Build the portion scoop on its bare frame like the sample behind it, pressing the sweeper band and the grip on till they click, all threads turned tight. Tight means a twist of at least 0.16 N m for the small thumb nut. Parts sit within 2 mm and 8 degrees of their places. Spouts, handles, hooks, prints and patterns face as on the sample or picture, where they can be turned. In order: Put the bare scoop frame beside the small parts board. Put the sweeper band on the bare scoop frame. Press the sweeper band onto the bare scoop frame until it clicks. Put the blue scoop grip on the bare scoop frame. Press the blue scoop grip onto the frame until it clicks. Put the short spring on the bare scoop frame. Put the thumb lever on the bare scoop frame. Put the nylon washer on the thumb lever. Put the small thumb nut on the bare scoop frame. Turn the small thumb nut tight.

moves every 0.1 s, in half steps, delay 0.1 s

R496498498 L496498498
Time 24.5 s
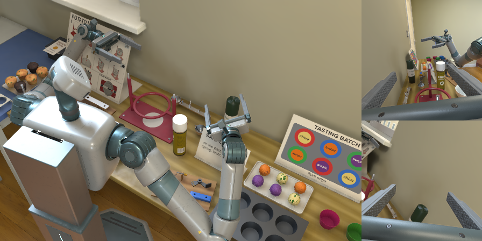C546 R542742510495507600593465507128e533809399 L445746588583507445445493417128e339801592

R498492498 L496494498
R498480498e502482500 L496482500e502482500
R498462500e502464500 L498464500e502466500
R496446500e504448500 L498446500e502448502
R496436498e508440501 L496436498e504442504
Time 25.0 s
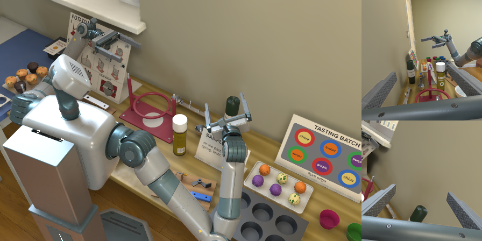C546 R542738510495507600593465507128e533804399 L445742588583507445445493417128e339796593

R496436498e508440501 L496436498e504442504
R496442498e504444500 L496444498e502446500
R496446500e500448500 L498446498e502448500
R496446500e500448500 L498446500e500448500
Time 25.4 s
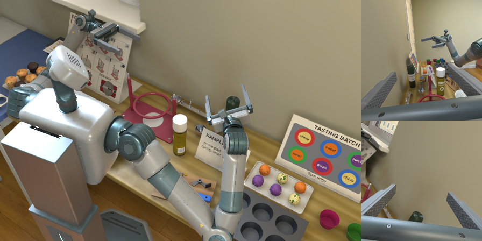C546 R542728510495507600593465507128e534794399 L445731588583507445445493417128e339786593

R496448500e498450500 L496448500e500450498
R498458498e490458499 L496460500e499456494
L496476498
hold
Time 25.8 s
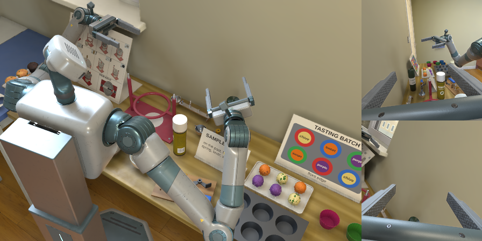C546 R542720510495507600593465507128e533786399 L445723588583507445445493417128e339778592

hold
hold
hold
hold
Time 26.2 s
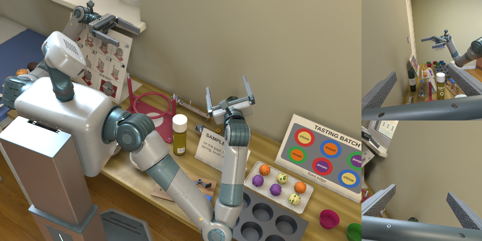C546 R542720510495507600593465507128e532786399 L445723588583507445445493417128e339778592

L496498498
B498498499
B493494497
B485488493
B477481489
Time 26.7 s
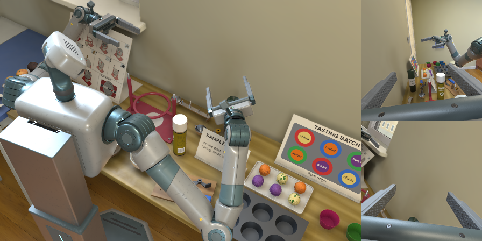C546 R543720507496507600593465506128e533786394 L446723586583507444444493417128e341778589

B470474486
B464469483
B458465480
B454462478
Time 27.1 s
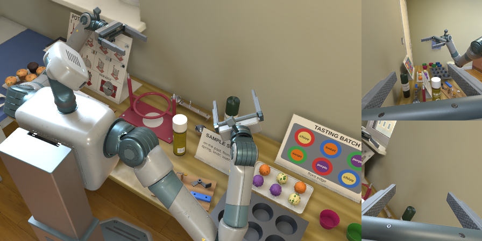C546 R550720483501507600594465502128e535786368 L457723566580507440441493420128e353778573

B451459476
B448457475
B447457475
B448457476
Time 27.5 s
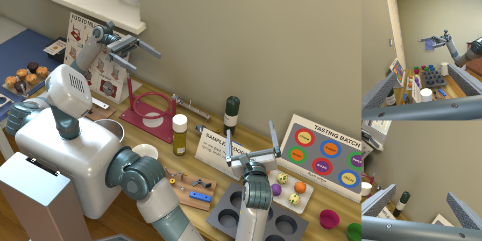C546 R560720444508507599594465495128e536786331 L473723534575507435435493424128e370778549

B451459476
B454461477
B458465479
B462469482
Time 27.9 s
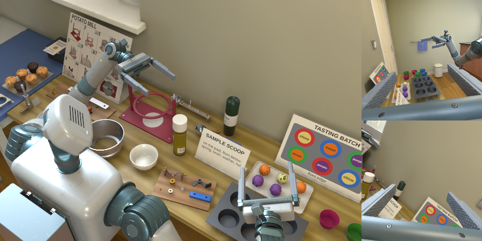C546 R566720406515507599593465489128e534786296 L485723502571507430430493429128e383778525

B469474485
B476479489
B483485492
B491492496
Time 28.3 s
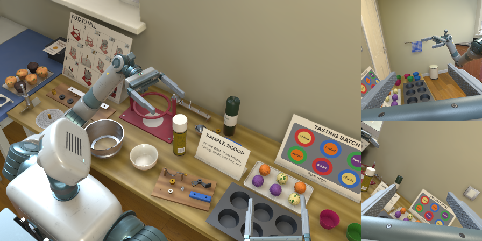C546 R568720384519507598592465485128e533786277 L492723483568507427427493432128e390778512

hold
hold
hold
hold
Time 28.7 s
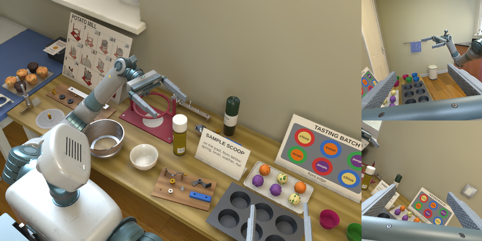C546 R568720383519507598592465485128e532786276 L492723482567507426427493432128e390778511

hold
hold
R496498500
hold
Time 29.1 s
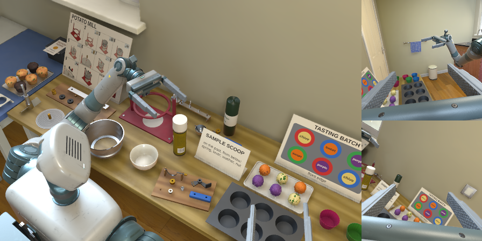C546 R568720382519507598592465484128e532786276 L492723481567507426427493432128e390778511

hold
hold
hold
L500500518502494504460
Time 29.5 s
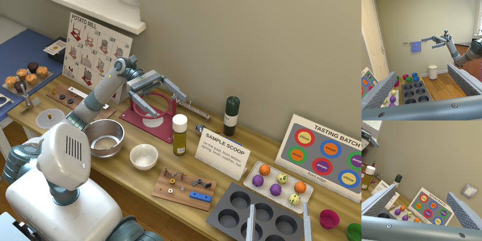C546 R568720382519507598592465484128e532786276 L492723481567507426427493432128e390778511

L504504541505490510460
L510506569508482521460
L516510590510476527460
L519510606513470531460
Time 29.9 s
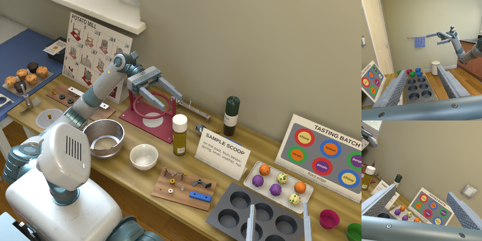C546 R568720382519507598592465484128e532786276 L494724491572517433434489426048e388772515

L520512612513468533480
L520512616515468533500
L522514616515468533500
L522512616515466533500
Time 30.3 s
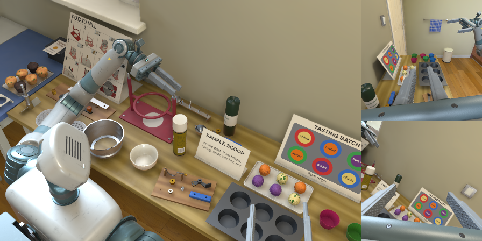C546 R568720382519507598592465484128e532786276 L499727511578536449451484414028e387758520

L522512616515466533500
L522512616515466533500
L520512614515466533500
L522516614515468533500
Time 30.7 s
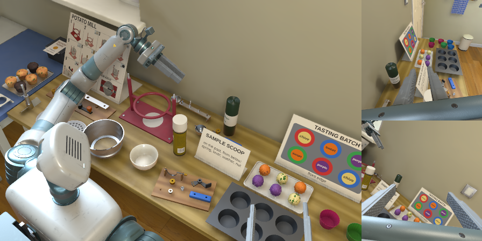C546 R568720382519507598592465484128e532786276 L503729531577555467472483406028e390744523

L522520614515468533500
L522528614515468535500
L522538614515466533500
L522552612515468533500
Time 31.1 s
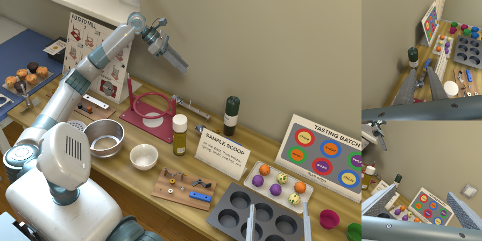C546 R568720382519507598592465484128e532786276 L507734551568572486493487401028e399731523

L521566608513470531500
L520578596512474527500
L517586582512476523500
L512596565510482519500
